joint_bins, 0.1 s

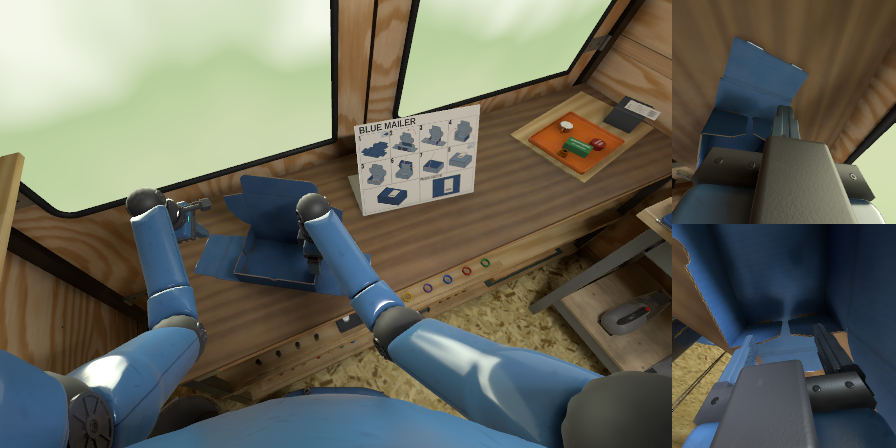R joints -32 26 72 0 -98 -51, 512 52 82, 0 0 -100, 99 -13 0, 80. L joints 25 21 82 14 -93 76, 574 387 110, 26 -15 -96, 96 18 23, 0. Torso joints 706. Base. Head 0 56. Camera 99 0 860, 56 0 -83, 0 -100 0

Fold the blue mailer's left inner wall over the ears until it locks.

128 128 128 128 128 128 221 132 128 121 130 142 159 0 128 128 128 128 128 128
